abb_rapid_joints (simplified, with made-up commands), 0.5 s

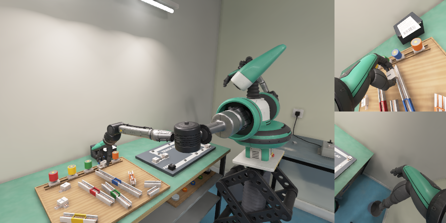R joints 131 88 -63 111 -81 112 -156, 328 -400 1267, 0 0 -100, 100 0 0, 96, tips 15 -12 123, 21 106 124, 4 106 125, -13 107 122, -28 104 102. L joints 63 82 -58 73 85 -49 2, 533 596 909, -1 1 -100, -98 -19 1, 24, tips 15 -27 124, 23 -66 125, 6 -65 125, -10 -43 56, -22 -42 51. Torso joints 239. Base. Camera -229 1015 1351, 64 -74 -21, -75 -66 3
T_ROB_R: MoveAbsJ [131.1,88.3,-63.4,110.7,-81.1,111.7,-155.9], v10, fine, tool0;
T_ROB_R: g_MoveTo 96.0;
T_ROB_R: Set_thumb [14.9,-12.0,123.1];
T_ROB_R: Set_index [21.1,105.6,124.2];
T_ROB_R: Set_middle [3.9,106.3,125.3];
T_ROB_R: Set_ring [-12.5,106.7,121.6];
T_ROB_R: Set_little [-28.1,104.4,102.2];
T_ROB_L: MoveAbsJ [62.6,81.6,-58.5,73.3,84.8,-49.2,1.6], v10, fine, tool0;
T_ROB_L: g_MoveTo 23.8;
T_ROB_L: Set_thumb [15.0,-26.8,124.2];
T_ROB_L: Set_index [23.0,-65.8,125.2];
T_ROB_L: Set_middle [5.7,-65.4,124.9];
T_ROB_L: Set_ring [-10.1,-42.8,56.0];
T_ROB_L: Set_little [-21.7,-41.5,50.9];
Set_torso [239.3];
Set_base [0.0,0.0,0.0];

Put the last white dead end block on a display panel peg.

T_ROB_L: MoveAbsJ [67.7,71.1,-58.3,86.1,55.8,-65.7,45.1], v300, fine, tool0;
T_ROB_L: g_MoveTo 8.9;
T_ROB_L: Set_thumb [18.0,-54.8,114.2];
T_ROB_L: Set_index [22.2,-51.8,121.2];
T_ROB_L: Set_middle [5.7,-52.4,119.9];
T_ROB_L: Set_ring [-10.6,-42.3,56.5];
T_ROB_L: Set_little [-21.4,-41.5,51.0];
Set_base [0.2,-0.1,0.0];
